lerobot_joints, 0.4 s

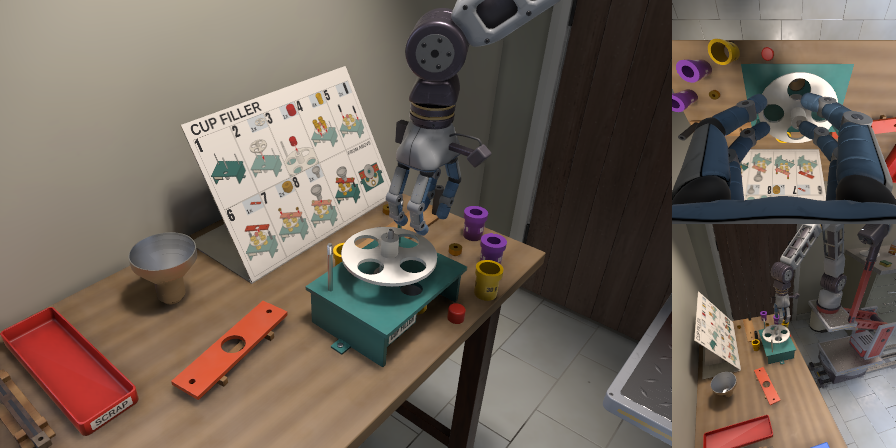R joints -27 14 115 0 51 -64, 705 212 198, 1 0 -100, -3 100 0, 36, tips 19 -26 146, 18 27 146, -18 26 146, -18 -26 147. Torso joints 374. Base. Camera 305 836 657, 57 -62 -55, -74 -68 -1
{"j1.pos": -27.4, "j2.pos": 14.2, "j3.pos": 114.8, "j4.pos": -0.3, "j5.pos": 50.7, "j6.pos": -64.1, "grip.pos": 29, "thumb_x.pos": 18.5, "thumb_y.pos": -25.7, "thumb_z.pos": 146.4, "index_x.pos": 18.4, "index_y.pos": 26.5, "index_z.pos": 146.5, "middle_x.pos": -18.4, "middle_y.pos": 25.5, "middle_z.pos": 146.2, "ring_x.pos": -18.4, "ring_y.pos": -25.7, "ring_z.pos": 146.6, "t1.pos": 373.8, "forward.pos": 0.0, "left.pos": 0.0, "turn_left.pos": 0.0}

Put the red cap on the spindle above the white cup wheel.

{"j1.pos": -27.5, "j2.pos": 9.6, "j3.pos": 130.1, "j4.pos": -0.3, "j5.pos": 40.2, "j6.pos": -63.9, "grip.pos": 29, "thumb_x.pos": 18.5, "thumb_y.pos": -25.6, "thumb_z.pos": 146.4, "index_x.pos": 18.4, "index_y.pos": 27.1, "index_z.pos": 146.3, "middle_x.pos": -18.4, "middle_y.pos": 25.7, "middle_z.pos": 146.1, "ring_x.pos": -18.4, "ring_y.pos": -25.3, "ring_z.pos": 146.8, "t1.pos": 373.8, "forward.pos": 0.1, "left.pos": 0.0, "turn_left.pos": 0.0}
